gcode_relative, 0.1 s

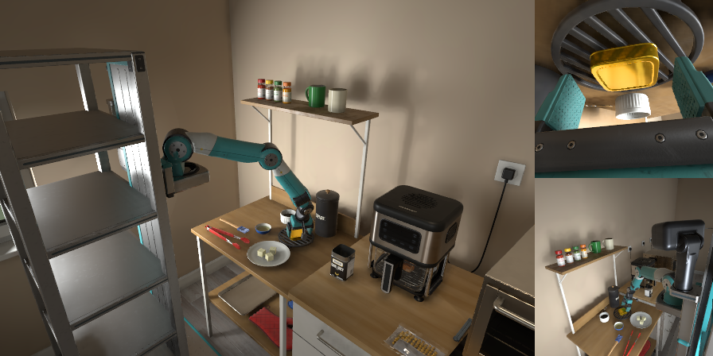R 708 -293 65, 19 32 -93, -86 50 0, 94. Camera -371 -1222 950, 63 67 -39, 72 -69 -2

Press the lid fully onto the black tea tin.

G91 G1 X-0.2 Y-0.7 Z1.0 A0.9 B-0.4 C0.0 S93.8
